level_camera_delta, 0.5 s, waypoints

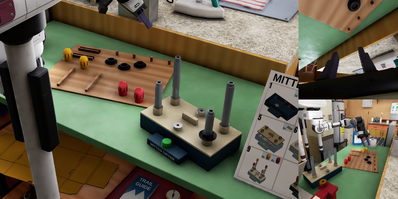R -5 562 1293, 48 83 29, -49 -2 87, 44. Base. Camera 768, 1 56 83, 100 -2 0

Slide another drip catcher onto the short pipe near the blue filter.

R483602547502478494500 B499500500
